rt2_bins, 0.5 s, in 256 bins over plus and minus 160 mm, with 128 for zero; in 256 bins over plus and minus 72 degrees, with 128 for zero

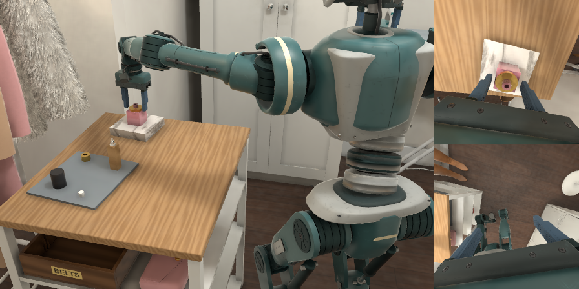R 347 -230 352, 0 0 -100, 0 -100 0, 110. L 539 527 94, 1 1 -100, 56 83 1, 61. Base. Camera -842 573 700, 85 -21 -49, -24 -97 0

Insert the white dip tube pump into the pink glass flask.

0 128 128 128 128 128 128 0 71 147 165 127 129 128 153 128 128 128
